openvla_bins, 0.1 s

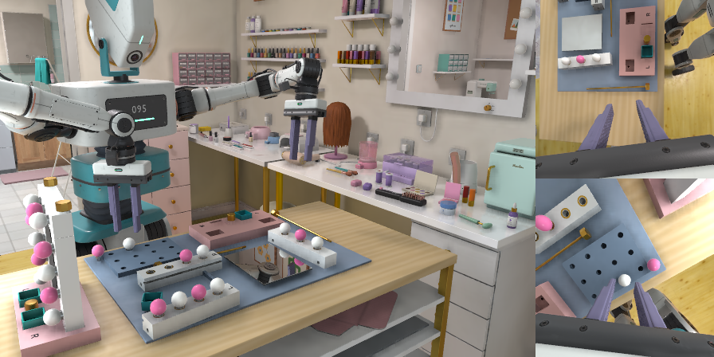R -351 120 1147, 0 96 27, -100 -2 8, 38. L 98 -66 1359, -9 100 3, -69 -8 72, 47. Base. Camera 503, 1 -96 -27

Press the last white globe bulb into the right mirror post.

128 134 130 128 128 128 76 128 128 128 128 128 128 93 128 128 128
